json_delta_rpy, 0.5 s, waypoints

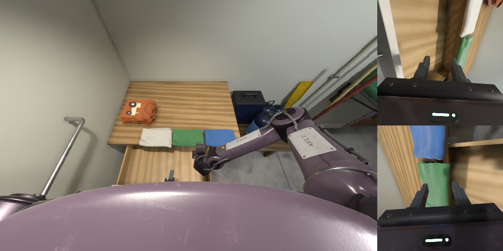R 413 -64 511, 70 -1 -71, -71 0 -70, 50. L 253 92 491, 81 -1 -59, 59 0 81, 42. Base. Head 0 58. Camera 122 0 1234, 53 0 -85, 0 -100 0

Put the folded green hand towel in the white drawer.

{"right": {"position": {"x": 0.4, "y": 0.6, "z": -22.9}, "rotation": {"roll": 0.1, "pitch": -8.7, "yaw": 0.0}, "grip": 0.43}, "left": {"position": {"x": 123.6, "y": -10.5, "z": -1.8}, "rotation": {"roll": -0.1, "pitch": -0.9, "yaw": 0.1}}, "base": {"forward": -0.1, "left": 0.0, "turn_left": 0.0}}
